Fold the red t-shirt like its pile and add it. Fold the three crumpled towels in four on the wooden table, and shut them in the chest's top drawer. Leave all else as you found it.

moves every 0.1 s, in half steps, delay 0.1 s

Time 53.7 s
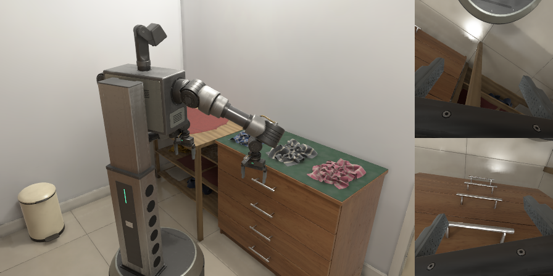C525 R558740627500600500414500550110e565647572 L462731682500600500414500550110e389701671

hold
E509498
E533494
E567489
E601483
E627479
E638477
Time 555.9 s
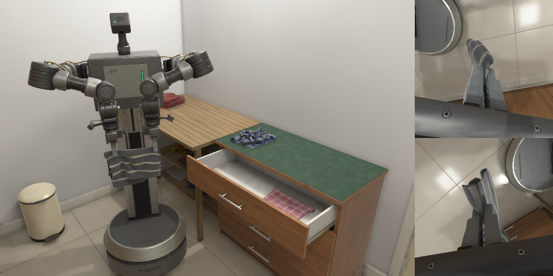C525 R394670569500600500477500597004e339577560 L438671580501600500523500403004e490576595

B565500500
B568500500
B570500500
B571500500
B568500500
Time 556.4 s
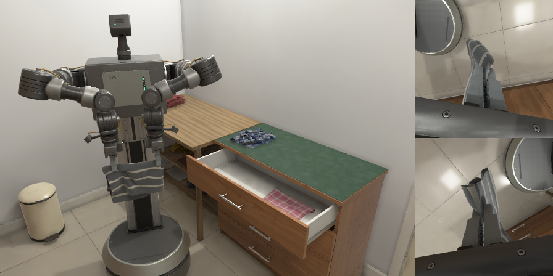C525 R402670535500600500477500597004e347577526 L445671546501600500523500403004e498576562

B564500500
B559500500
B554500500
B548500500
B539500500
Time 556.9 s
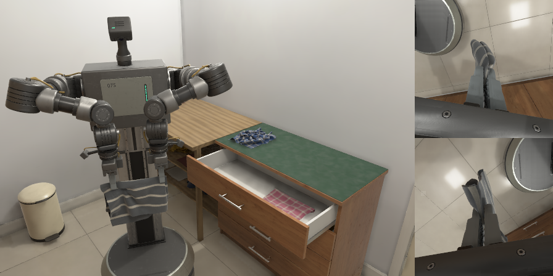C525 R409671503500600500477500597004e354577494 L453671514500600500523500403004e506576530

B530500500
L501498506498500500500 B520500500
B510500500
L499496506 B503500502
B500500507
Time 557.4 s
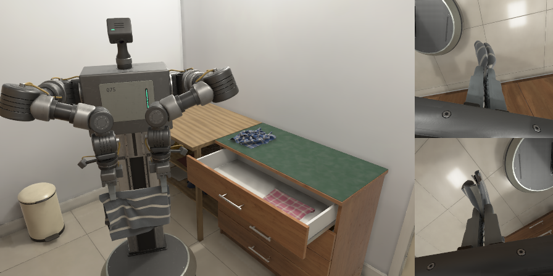C525 R413671489500600501477499597004e358577480 L456671500501600500523500403004e509576516

B501500513
B502500519
B504500525
R504500499 L504502499 B505500532
B505500538
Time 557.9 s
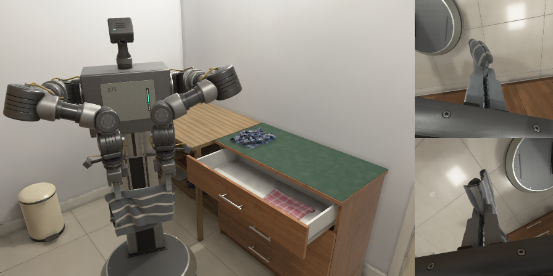C525 R418670489500600500472500596004e364577477 L462671502501600500528499404004e513576521

L501500503500498500500 B506500543
B507500547
B507500553
B508500558
R502500501 L502500501 B509501563
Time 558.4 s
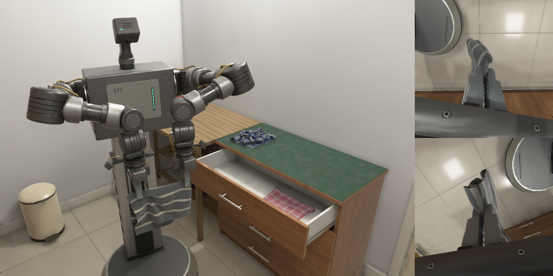C525 R438670490500600500457500590004e386577469 L478671509501600500544499410004e527576536

R502500501499498502500 B510501567
R502500501 B510501571
L501498503 B510501573
B511501578
B511501580
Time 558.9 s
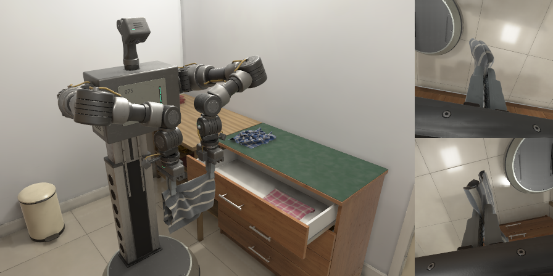C525 R467671496499600500436500576004e423577463 L502671525501600500565499424004e542576562

L501500501 B511501582
B512501584
B512501586
B512501588
B512501589
